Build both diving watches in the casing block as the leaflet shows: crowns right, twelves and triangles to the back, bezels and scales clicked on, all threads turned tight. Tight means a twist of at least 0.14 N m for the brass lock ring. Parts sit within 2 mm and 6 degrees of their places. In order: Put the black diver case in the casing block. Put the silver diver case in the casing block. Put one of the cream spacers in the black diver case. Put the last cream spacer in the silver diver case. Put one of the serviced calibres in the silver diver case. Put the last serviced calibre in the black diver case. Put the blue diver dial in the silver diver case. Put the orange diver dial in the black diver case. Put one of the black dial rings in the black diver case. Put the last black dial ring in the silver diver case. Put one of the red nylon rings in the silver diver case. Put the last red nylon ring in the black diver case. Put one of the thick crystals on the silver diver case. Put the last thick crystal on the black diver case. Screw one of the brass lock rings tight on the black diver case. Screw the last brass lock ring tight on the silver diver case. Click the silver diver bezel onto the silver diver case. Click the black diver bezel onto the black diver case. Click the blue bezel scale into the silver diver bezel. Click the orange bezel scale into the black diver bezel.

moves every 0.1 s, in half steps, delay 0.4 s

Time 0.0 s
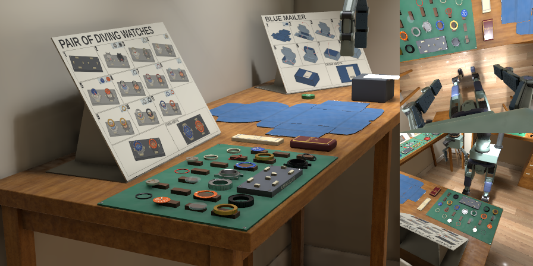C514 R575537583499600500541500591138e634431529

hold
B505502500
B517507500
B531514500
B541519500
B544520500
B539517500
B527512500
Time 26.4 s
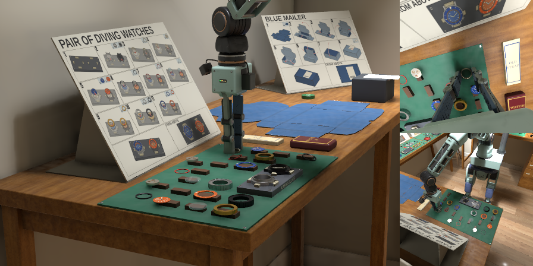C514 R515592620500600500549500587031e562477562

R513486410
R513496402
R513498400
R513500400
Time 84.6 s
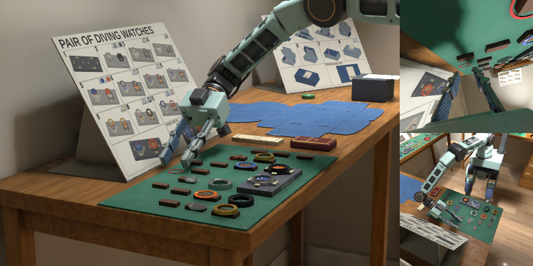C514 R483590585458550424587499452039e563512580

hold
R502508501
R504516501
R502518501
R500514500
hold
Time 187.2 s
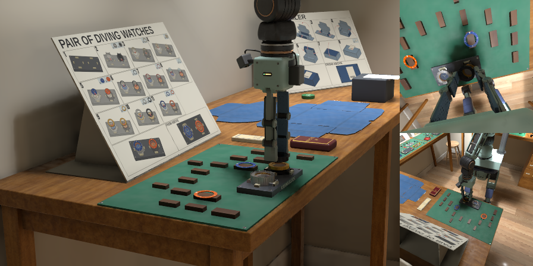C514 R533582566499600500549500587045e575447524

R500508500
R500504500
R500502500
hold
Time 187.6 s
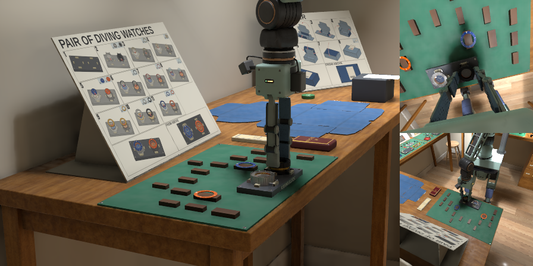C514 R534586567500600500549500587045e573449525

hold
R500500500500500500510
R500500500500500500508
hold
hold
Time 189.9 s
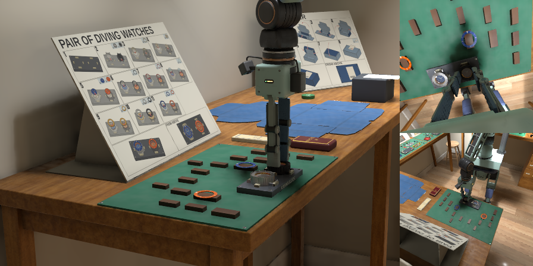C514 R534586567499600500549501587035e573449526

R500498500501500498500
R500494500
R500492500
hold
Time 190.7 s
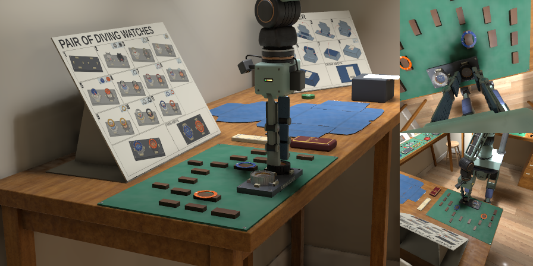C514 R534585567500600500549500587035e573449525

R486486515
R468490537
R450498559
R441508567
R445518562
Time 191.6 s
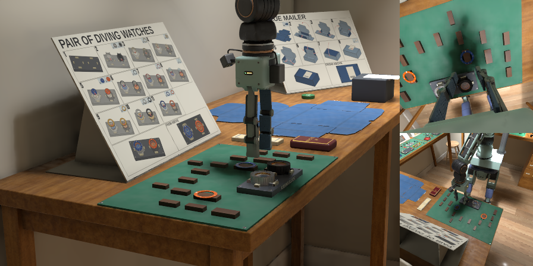C514 R524583578501600500549500587053e568454531

hold
hold
R500510500
R500520500
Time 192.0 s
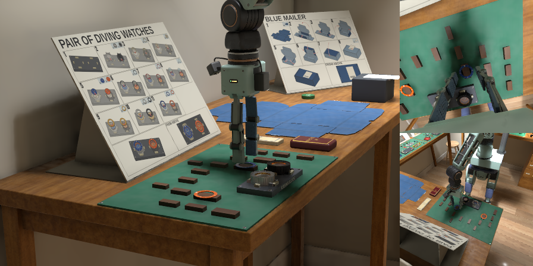C514 R519588584501600500549500587053e562461534

R500522500
R500516500
hold
hold
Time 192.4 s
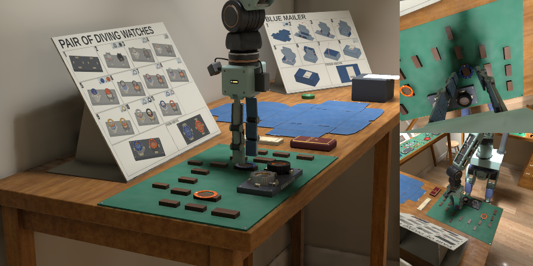C514 R519588584500600500549500587053e562461535

hold
R500500500500500500485
hold
hold
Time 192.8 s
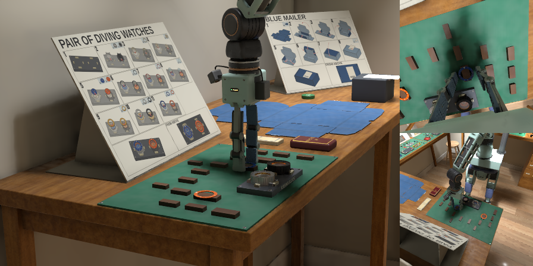C514 R519592584500600500549500587053e561463535

hold
hold
R500500500500500500496
hold
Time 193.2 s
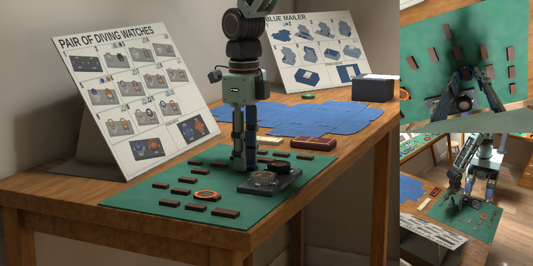C514 R519592584500600500549500587042e561463535

hold
R500490500
R501476496
R503462482
R505454466
R510464438
R511482416
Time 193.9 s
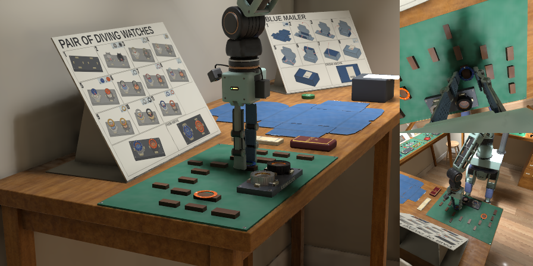C514 R519590584500600500549500587042e561462535

R514494405
R514498406e520480445
R513502417e516484453
R510504430e513488464
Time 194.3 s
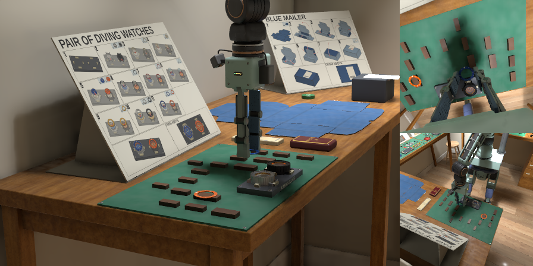C514 R520582574500600500549500587042e567455529

R507508450
R503510472
R503510488
R501510496
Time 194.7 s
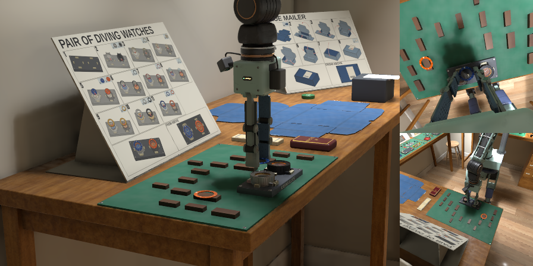C514 R523582554500600500549500587042e571450518

R500508500500498500500
R500506500
hold
hold
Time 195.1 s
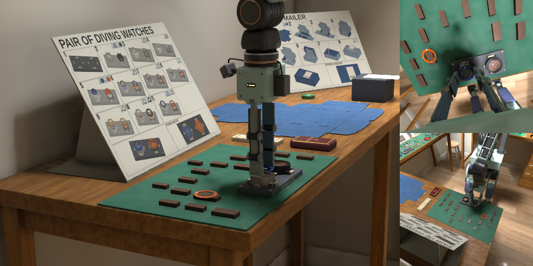C514 R524584549500600500549500587042e572450514

hold
R498500501500500500510
R498500501500500500507
R500500500
hold
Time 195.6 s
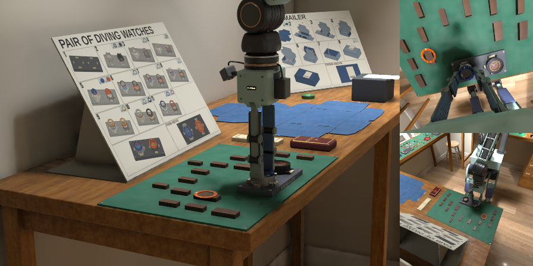C514 R524585549500600500548500588042e571450515

R500498500
R500494500
R500494500
hold
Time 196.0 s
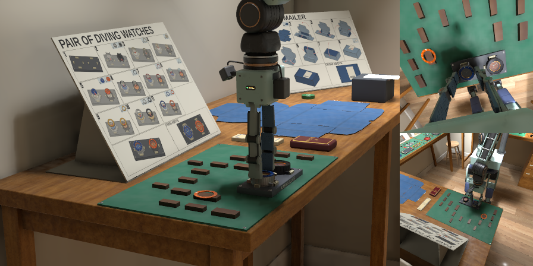C514 R524585549500600500548500588049e571450515

hold
R498500499500502500486
hold
R500500500
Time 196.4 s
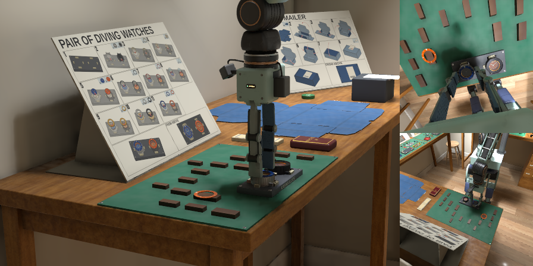C514 R524585549500600500548500588049e572450514

hold
hold
R500506500
R500512500
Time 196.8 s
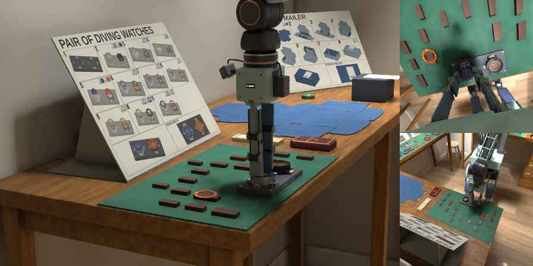C514 R524584549500600500549500587035e572450514

R500514500
R500516500
R500518500
R500520500
R500520500
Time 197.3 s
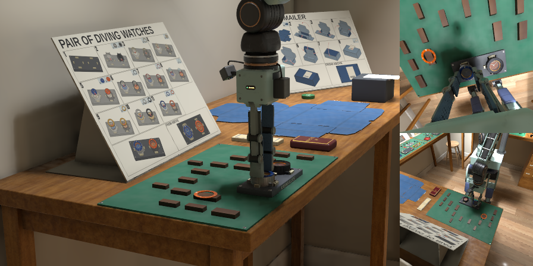C514 R524585549500600500549500587035e571450515

R500518500
R500512500
R500504500
R500498500
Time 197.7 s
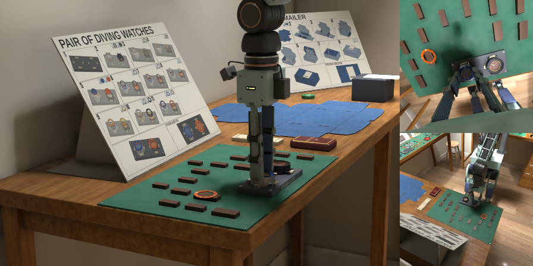C514 R524586549500600500549500587035e571451515

R500494500
R500494500
hold
hold
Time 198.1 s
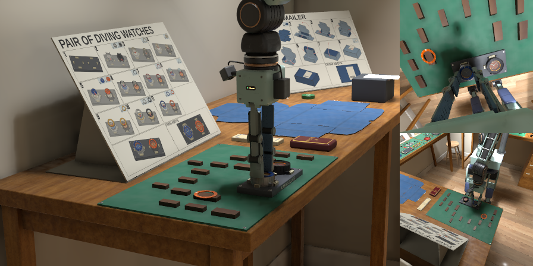C514 R524585549500600500549500587035e571451515

R494492498500500500518
R485486494
R461488482
R439496472
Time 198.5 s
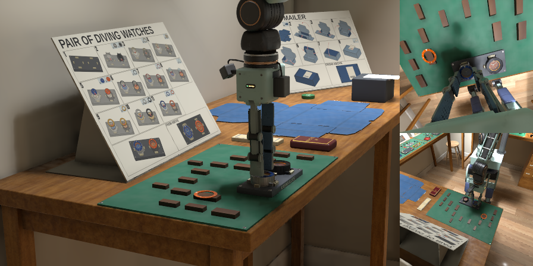C514 R524585549500600500549500587035e572450515

R420500465
R412502463
R420512465
R434520468e465544483
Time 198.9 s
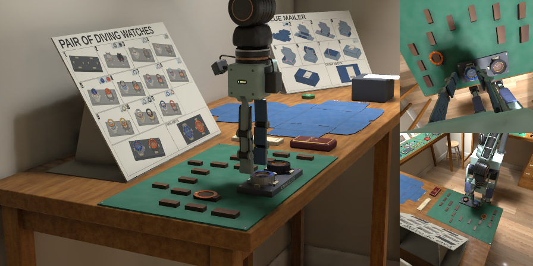C514 R518582546500600500549500587053e571450513

R459526481e474534489
R483524494e486518498
R494514498e496506501
hold
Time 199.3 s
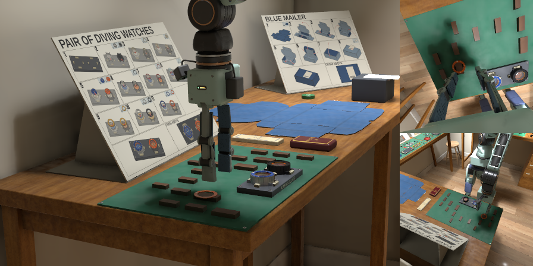C514 R501584538501600500549499587053e563459509

hold
hold
R502510501
R502520501
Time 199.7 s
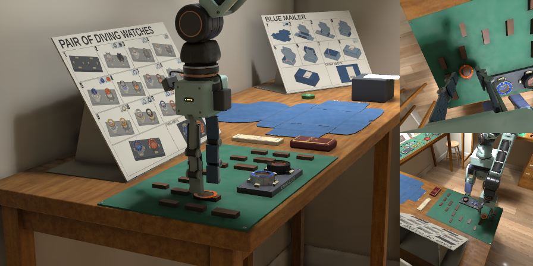C514 R497588537501600500549500587053e559465507

R500522500
R500516500
R500508500
hold
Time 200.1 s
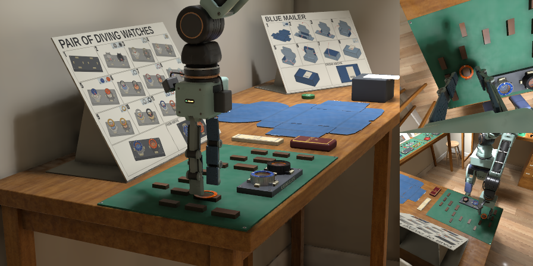C514 R497589537500600500549500587053e559465508

hold
R500500500499500502485
hold
hold
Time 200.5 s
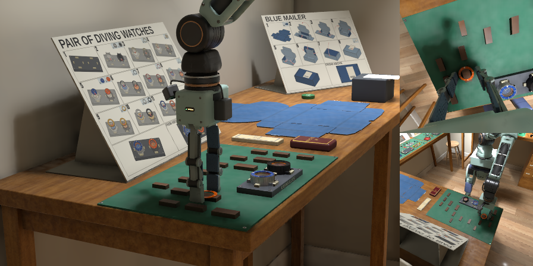C514 R497592537500600500549500587053e558467508

hold
hold
hold
hold
hold
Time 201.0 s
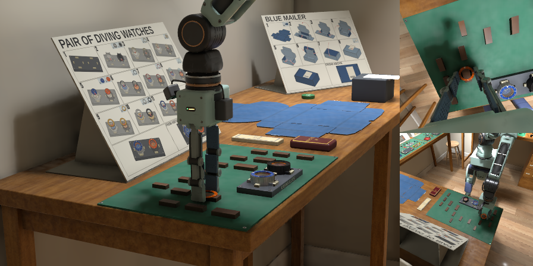C514 R497592537499600500549500587042e558466508

R500488500
R501476502
R513460512500498500500
R531454525
R553464543
R570482557
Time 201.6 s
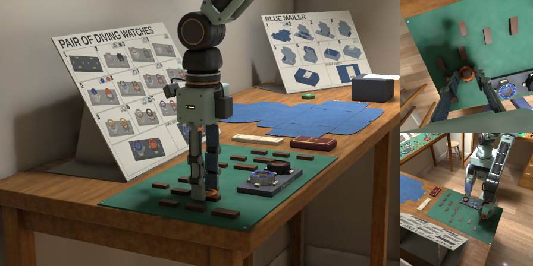C514 R497590537499600500549501587042e558466508

R577494563e526468527
R579498564
R579500562501498498500
R575500561
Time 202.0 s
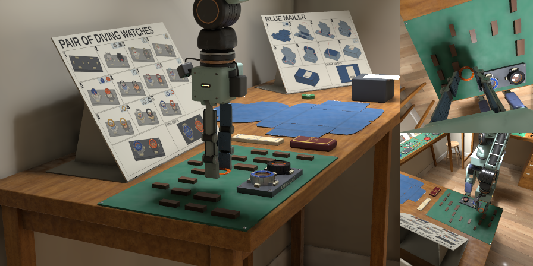C514 R505582544499600500548501588042e564458511

R570502555
R559504544
R541508531
R524510519
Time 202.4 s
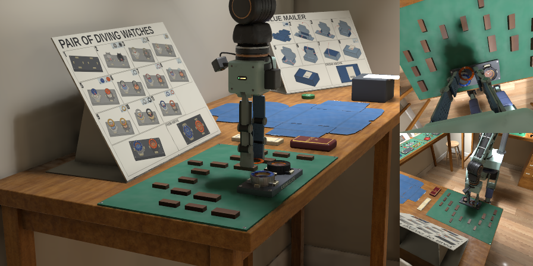C514 R522582558499600500547501588042e570451518

R508512508
R501512502
R500508500500498500500
R500504500
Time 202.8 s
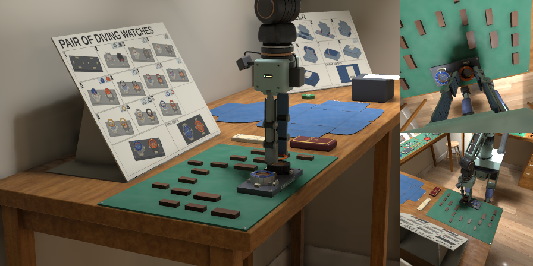C514 R534583566499600500547501588042e574448525

hold
hold
hold
R500500500500500500510
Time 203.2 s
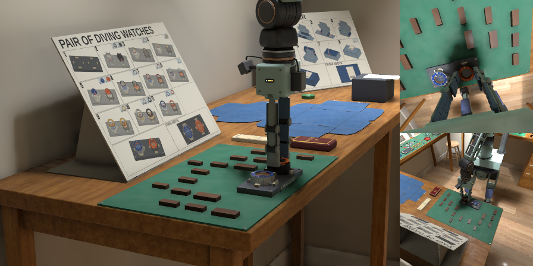C514 R534585567499600500547500589042e573448526

R500500500500500500507
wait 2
R500498500500502500500
R500494500500504500500
R500494500500504500500
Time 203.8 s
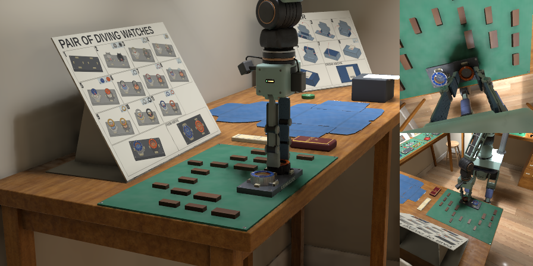C514 R534585567499600500547500589048e573449526

hold
hold
R500500500500500500486
hold
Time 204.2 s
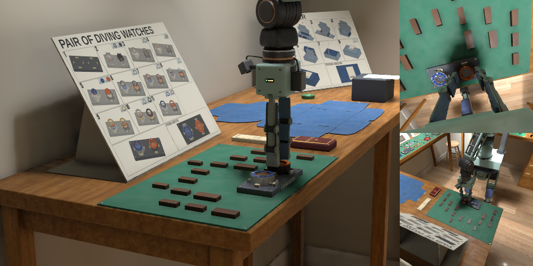C514 R534585567499600500548500588049e574448526

hold
hold
hold
R500506500
R500512500
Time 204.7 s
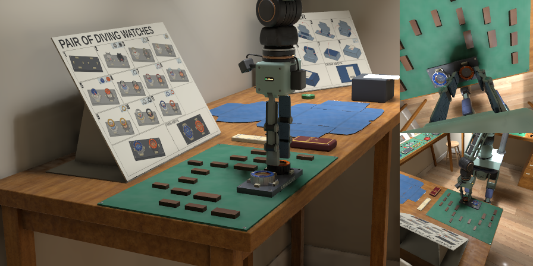C514 R534584567499600500549500587043e574448526

R500514500
R500516500
R500518500
R500520500
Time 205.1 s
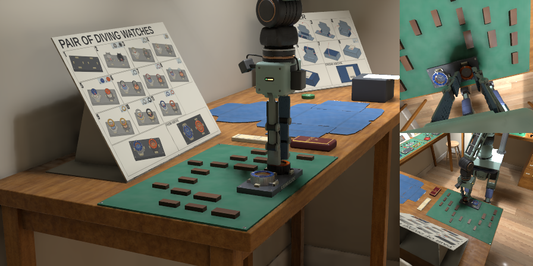C514 R534585567499600500549500587035e574448526

hold
hold
R500512500
R500504500
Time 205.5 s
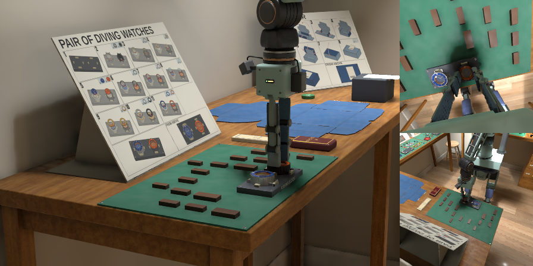C514 R534586567499600500549501587035e573449526

R500498500
R500494500
R500494500
R500496500
hold
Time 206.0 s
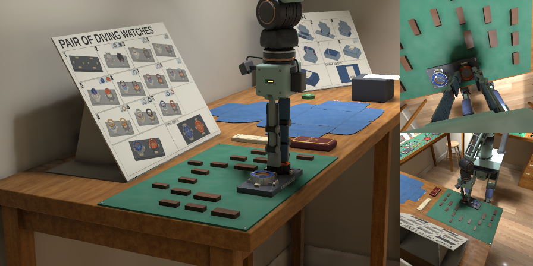C514 R534585567499600500549500587035e573449526

hold
R500486500500500500540
R500470500500500500540
R502444499500500500540e530476479
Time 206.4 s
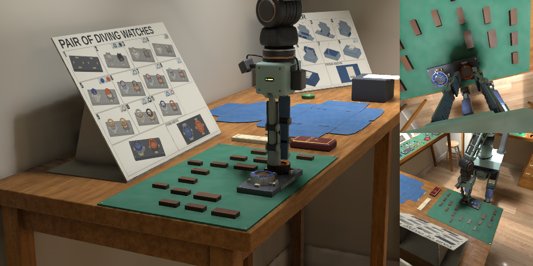C514 R534585567499600500549500587035e574448526

R505420495501500498540
R511404490500500500540
R519400489500500500540
R526404486499500498540
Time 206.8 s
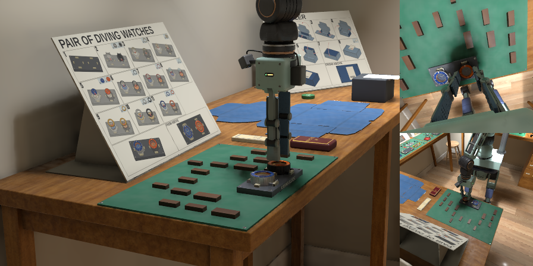C514 R534581567499600500549500587044e576446525

R527416484499500498540
R519440489
R512464493
R505484497
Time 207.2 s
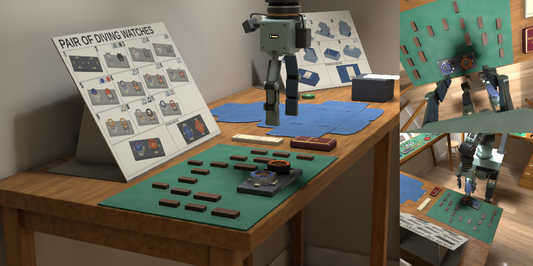C514 R537561565499600500549500587098e590437520

hold
R500500500
hold
hold
